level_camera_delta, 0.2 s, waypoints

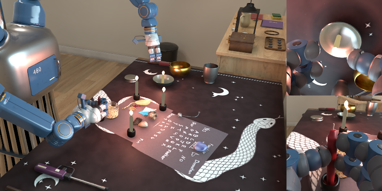R -155 566 970, 48 0 88, 88 -1 -48, 3, tips 0 -15 106, 18 11 110, -12 10 110. L 60 508 1316, 15 97 -18, -14 21 97, 30, tips 0 27 108, 15 -25 109, -15 -26 110. Camera 640, 1 48 88, 100 -2 0

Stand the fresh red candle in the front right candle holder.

R499513500499500501497t500511492i497488490m497489490 L502501499500500500499t500500500i500500500m500500500
